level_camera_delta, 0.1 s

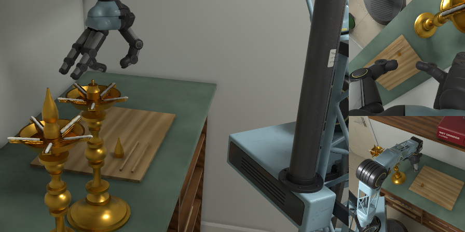R -147 427 1187, 6 99 -10, -80 -1 -59, 42, tips 0 -34 158, 30 122 159, 0 32 160, -30 125 157. Base. Camera 756, 1 43 90, 100 -3 0

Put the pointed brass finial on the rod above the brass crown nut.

R503547530504486502501t500500500i500503497m500500500r500500500 B500500500
